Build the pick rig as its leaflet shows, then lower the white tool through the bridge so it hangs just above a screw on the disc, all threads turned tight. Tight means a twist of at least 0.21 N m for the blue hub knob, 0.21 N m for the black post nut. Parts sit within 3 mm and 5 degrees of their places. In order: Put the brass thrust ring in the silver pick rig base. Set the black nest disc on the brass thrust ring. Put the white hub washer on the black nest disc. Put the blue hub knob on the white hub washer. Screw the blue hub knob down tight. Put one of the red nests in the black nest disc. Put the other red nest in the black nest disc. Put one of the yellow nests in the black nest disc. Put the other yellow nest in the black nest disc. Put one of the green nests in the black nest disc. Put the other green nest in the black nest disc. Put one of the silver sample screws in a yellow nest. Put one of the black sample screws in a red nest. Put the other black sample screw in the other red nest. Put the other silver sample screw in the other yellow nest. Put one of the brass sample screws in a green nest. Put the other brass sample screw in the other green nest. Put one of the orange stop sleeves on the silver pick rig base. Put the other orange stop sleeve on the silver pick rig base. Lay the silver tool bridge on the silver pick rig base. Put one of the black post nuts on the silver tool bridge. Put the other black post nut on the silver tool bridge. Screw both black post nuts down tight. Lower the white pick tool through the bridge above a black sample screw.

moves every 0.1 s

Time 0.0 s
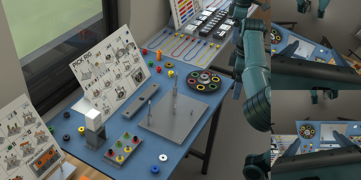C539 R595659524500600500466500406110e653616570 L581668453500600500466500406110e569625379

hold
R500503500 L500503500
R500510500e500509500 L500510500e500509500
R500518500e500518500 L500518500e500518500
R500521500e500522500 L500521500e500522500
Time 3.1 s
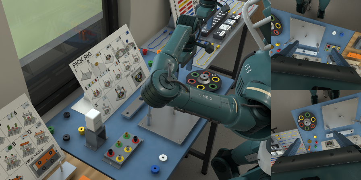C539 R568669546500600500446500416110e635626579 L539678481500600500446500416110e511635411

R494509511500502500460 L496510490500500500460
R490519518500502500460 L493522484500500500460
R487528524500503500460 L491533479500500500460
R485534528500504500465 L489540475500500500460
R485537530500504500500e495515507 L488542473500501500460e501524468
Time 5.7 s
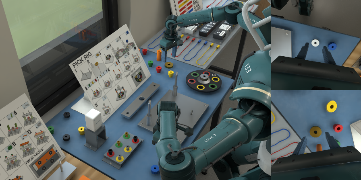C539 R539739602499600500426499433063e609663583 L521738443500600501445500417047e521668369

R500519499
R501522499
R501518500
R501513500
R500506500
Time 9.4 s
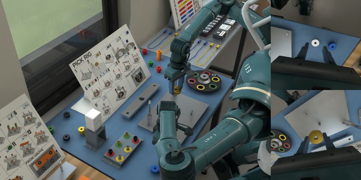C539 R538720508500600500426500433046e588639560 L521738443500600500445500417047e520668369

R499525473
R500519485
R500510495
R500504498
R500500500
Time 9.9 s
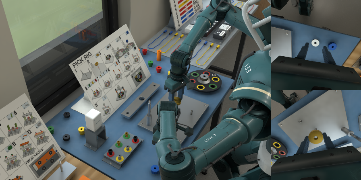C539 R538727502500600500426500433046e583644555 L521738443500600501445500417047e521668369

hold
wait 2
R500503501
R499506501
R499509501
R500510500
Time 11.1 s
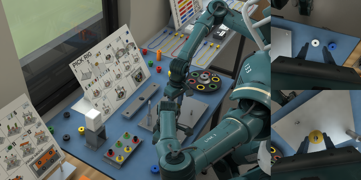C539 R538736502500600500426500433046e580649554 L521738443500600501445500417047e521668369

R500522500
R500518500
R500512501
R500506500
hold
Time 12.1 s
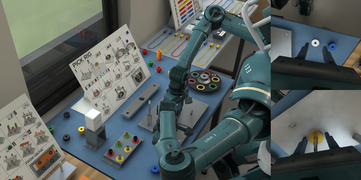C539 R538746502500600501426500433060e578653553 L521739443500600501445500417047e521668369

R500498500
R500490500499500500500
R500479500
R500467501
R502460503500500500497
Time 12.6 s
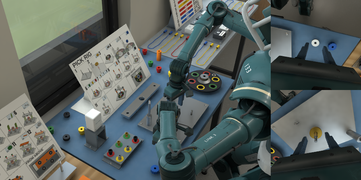C539 R538735502499600500426499433060e580649555 L521738443500600501445500417047e521668369

R507464510500498500500e515477511
R514473519500495500500e520480517
R522486530500492499500
R527496539500490499500
R530502543500490500500
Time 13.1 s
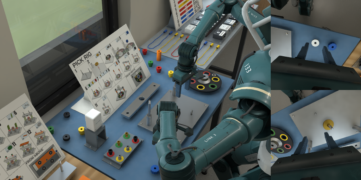C539 R548725517499600500435499424057e593641566 L521739443500600501445500417047e521668369

R530503543500490500500
R530502543501489499500e541500529
R531502544501489499500e544500526
R531502543500489499500e547504524
R531503544500489499500e550507522
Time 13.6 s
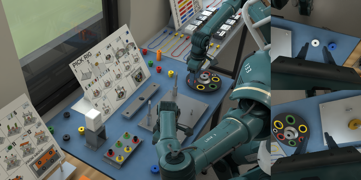C539 R565727540500600500451499413057e617642582 L521739443500600501445500417047e521668369

R530503544501490500500e552511519
R530503543501490500500e553520517
R528504539500490499500e550521513
R524506534500492499500e540521507
R516512522501495500500e526520504
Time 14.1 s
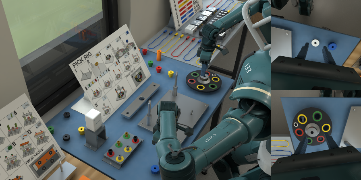C539 R579729560500600500467500406057e644652589 L521739443500600501445500417047e521668369

R508515512501497500500e513514503
R502510505
hold
hold
hold
R500509500
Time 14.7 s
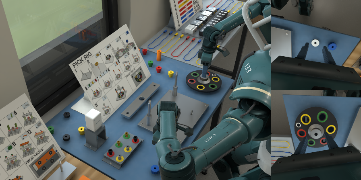C539 R580733562500600500468500405057e647655590 L521738443500600501445500417047e521668369

R500517500
R500520500
R499516500
R500509500
hold
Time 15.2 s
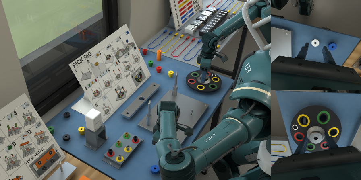C539 R580741562500600500468500405057e644658590 L521738443500600501445500417047e520668369

hold
R500500500500500500470
hold
hold
hold
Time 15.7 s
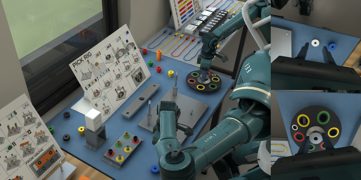C539 R580741562500600500468500405042e644658590 L521738443500600501445500417047e520668369

hold
hold
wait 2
R500492500
R500483498
R497474492500502500500
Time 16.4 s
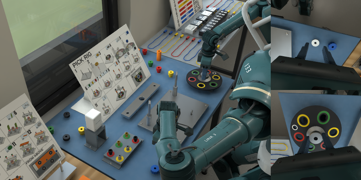C539 R580736561500600500468500405042e645657590 L521738443500600500445500417047e520668369

R495470483500505500500
R492476470500508500500e481485497
R488483458500511500500e466484495
R486488452500512500500e457485492
R484489450500512500500e452486488
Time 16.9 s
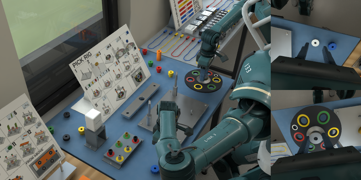C539 R575727545500600501453501411042e632650588 L521738443500600500445500417047e520668369

R483489450500513500500e451486484
R481488450499513501500e451486479
R479488452499513501500e453488476
R476489454500513500500e453489472
R472490456500513500500e455492469
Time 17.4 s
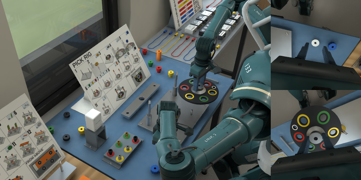C539 R563721516501600501432501427042e606643577 L521738443500600500445500417047e520668369

R468490459500513501500e460494468
R463491465499513501500e464496467
R459493472499512501500e470499469
R459496483500511501500
R465501493500509501500
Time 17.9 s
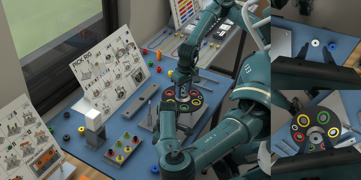C539 R545718502500600501418501442042e587642560 L521739443500600500445500417047e520668369

R476508499500506500500
R487513502500503500500
R494509502
hold
hold
hold
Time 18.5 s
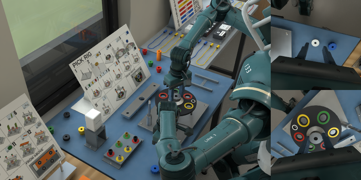C539 R538722502500600501415500447042e583646557 L521738443500600501445500417047e521668369

hold
R500503501 L500506501
R500507501500501500500 L499513501e496500505
R500510501 L499519502500500499500
R500511500500500500500 L498521502
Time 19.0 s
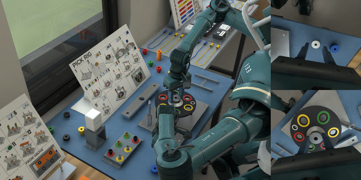C539 R538726502500600501415500448042e583647557 L521745444500600500445501417047e519668370

R500513500 L500518501
R500514500 L500512500500501500471
R500517500 L500506500
R500520500
R500519500
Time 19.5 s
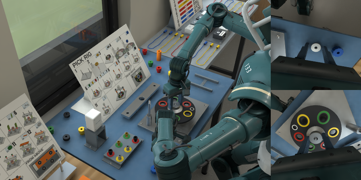C539 R538735502500600500415501448042e581652557 L521749444501600500444501417046e518670372

R500513500
R499506500
hold
hold
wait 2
R500502500500500500512
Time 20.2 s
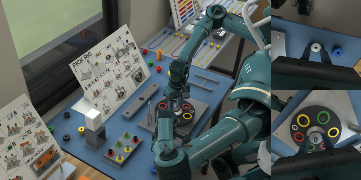C539 R538737502500600501415500448042e580654556 L521749444501600500444501417030e518670372

hold
hold
hold
R500495500 L500496500
R500487500 L501491501
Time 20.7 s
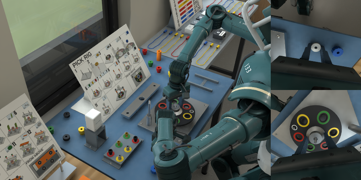C539 R537737502500600501415500448054e580654556 L521749444501600500444501417030e518670372

R498479503 L502485507
R494472507e506484503 L504481515
R487471517500499500489e509484506 L506481524
R482474530500498500500 L509483532
R482477541500497500500 L510484538
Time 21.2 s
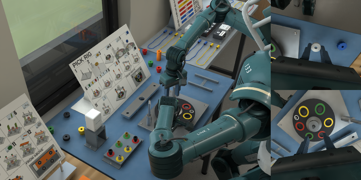C539 R534725507500600501415500447046e584648559 L523740451501600500444501417030e513668380

R485477545500497500500 L510484539e481490542
R488481545500498500500 L511485539
R491487545500498500500 L511485539
R493497546500497500500 L511485539
R494506549500497500500 L511485539
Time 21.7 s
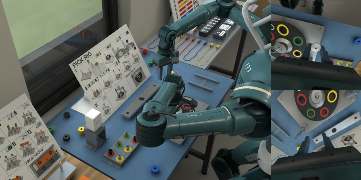C539 R527716534500600500418500442043e592647568 L530731474501600500444500417030e505664404

R495512551500497500500 L511485539
R496513551500497500500 L510485539e498489540
R497512550501497500500 L510485538
R497511551501497500500 L510486536
R498512552500497500500 L508491532
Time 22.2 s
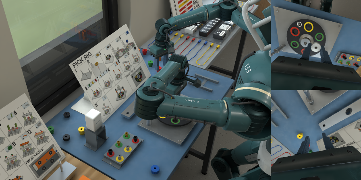C539 R525722561500600500422500438043e598654575 L536723495501600500444500417030e505659426

R499513551500497500500 L507501526
R500512549 L505509518
R499512545500498500500 L503512510
R499513534500498500500 L501510504
R500516520501498500500 L500506501
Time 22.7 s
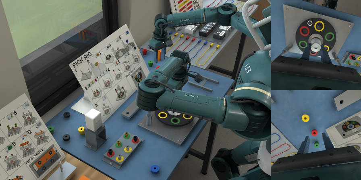C539 R525729586500600499425500434043e598662576 L539726503501600500444501417030e506661435

R500513508501499501500
R500507503
hold
hold
hold
L500503500
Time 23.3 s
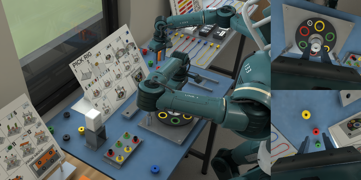C539 R525733588499600500425499434043e598664576 L539727503501600500444501417030e506662435

L500507500
L500511500
L500512500
L500512500
L500511500
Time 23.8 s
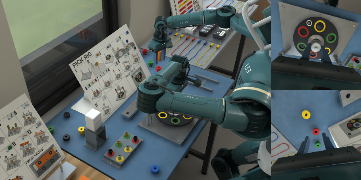C539 R525732588499600500425499434043e598664576 L539732503501600500444501417030e506664436

hold
L500502500
hold
hold
L500500500500500500514
hold
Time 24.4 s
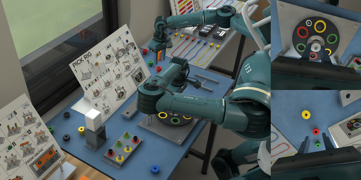C539 R525732588499600500425499434043e598664576 L539734503501600500444501417030e506665436

hold
hold
hold
hold
L500495499
L500485499
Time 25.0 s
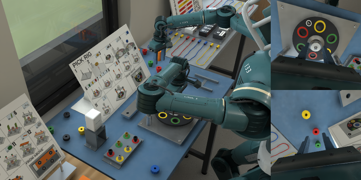C539 R525732588499600500425499434043e598664576 L539732503501600500444501417044e506665436

L497478493500500500503
L493478481
L489484468
L486494456e496493451
L484502449
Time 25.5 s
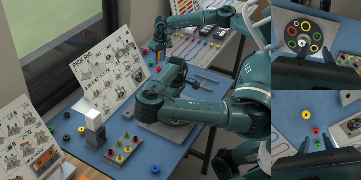C539 R525733588499600500425499434043e598664576 L533725487501600501444501417047e504660421

L483505448
L482506447499496500500
L482506446499489500500
L482505447500485500500
L483505448500483500500
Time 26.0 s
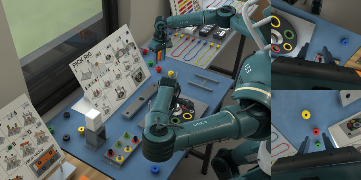C539 R525732588499600500425499434043e598664576 L523727459501600501458501409047e509663388

L483505447499482500500
L483505447499482500500
L482506448500483500500
L484507453500484501500
L488510463499487501500
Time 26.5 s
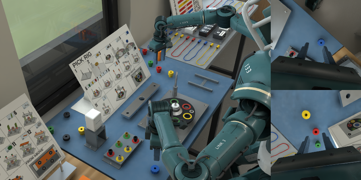C539 R525732588499600500425499434043e598664576 L513731433500600502489502401047e528667360

L492514479499493500500
L496513490499497500500
L499507497
hold
L500500500
hold
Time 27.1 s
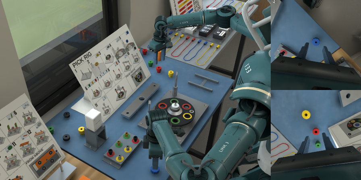C539 R525732588499600500425499434043e598664576 L512735429500600501493501400047e532668357

L500504500
L500512500
L500520500
L500525501
L500525500
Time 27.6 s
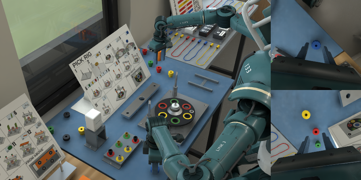C539 R525732588499600500425499434043e598664576 L512744429500600500493500400047e531669358

L501519500501500500500
L500511500
L500505500
hold
hold
L500499500500500500471
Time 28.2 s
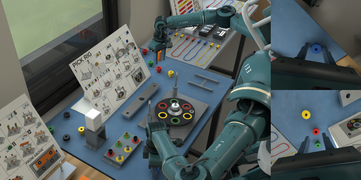C539 R525732588499600500425499434043e598664576 L512748429500600501493501400047e530670359

hold
hold
hold
hold
hold
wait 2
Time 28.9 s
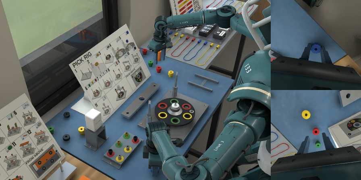C539 R525732588499600500425499434043e598664576 L512748429500600501493501400032e530670359

L501491502500499500500
L502482507500496500500
L507478521500490500500e487495511
L511480535500483500500e474493523
L514482544500478500500e466494535
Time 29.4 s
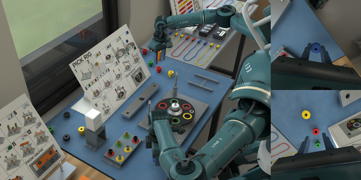C539 R525732588499600500425499434043e598663576 L515740438500600501508501400032e525668364

L516484549500476500500e465494544
L518484551500474499500e466493549
L517484551500474499500e470491553
Re500496499 L516485551500474500500
L517484552501473500500
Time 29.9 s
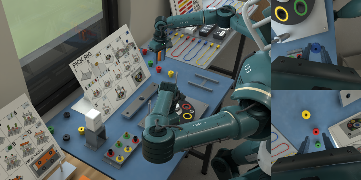C539 R525733588499600500425499434043e598663576 L524731464500600500552500414032e508664391

L517484551501474500500
L517485551501474500500
L517485551500474500500
L516486550500474500500
L514490545501477500500
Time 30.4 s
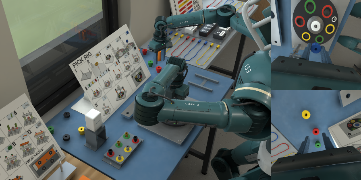C539 R525732588499600500425499434043e598663576 L534723491500600500586500448032e504660422

L512496538501481500500e505493539
L509506526501487500500e505499529
L504513515500493501500
L501512505500497500500
hold
